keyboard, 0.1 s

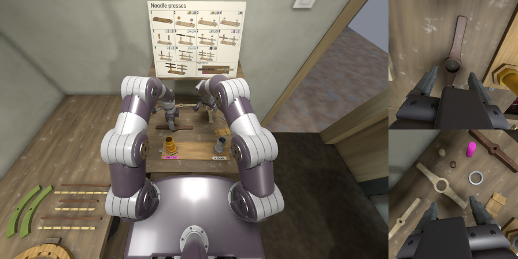R 104 638 588, 27 91 31, 78 -2 -62, 77. L -135 688 496, 0 100 -1, -1 -1 -100, 77. Base. Head 0 57. Camera 753, 0 84 54, 100 0 0

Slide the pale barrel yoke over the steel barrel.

R> d1 f15 w15 i1 q5 l1 L> f1
